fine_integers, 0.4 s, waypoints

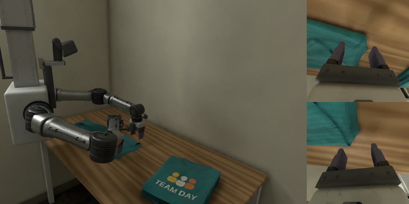R 392 -225 82, -2 7 -100, 52 -85 -7, 66. L 580 -111 81, 2 5 -100, 36 -93 -4, 66. Base. Camera 99 -1260 690, 44 85 -29, 89 -45 3
39164,-22537,8151,-29562,-8279,-27,6579,57956,-11130,8145,-30474,-5613,-386,6595,0,0,0

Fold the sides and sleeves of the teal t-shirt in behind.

37910,-19476,5644,-30306,-4702,150,6579,58505,-13113,5571,-30370,-4657,190,6595,-14,-5,0
